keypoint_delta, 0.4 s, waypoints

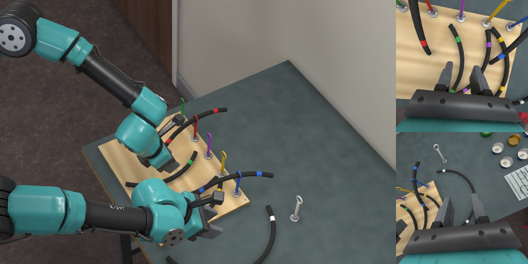R 72 1317 810, 68 71 16, 23 0 -97, 38. L -35 1429 1076, 42 87 24, 49 0 -87, 38. Camera 2328, 2 77 64, 100 -3 0

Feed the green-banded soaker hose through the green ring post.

R500500500 L498504492498502499498502499
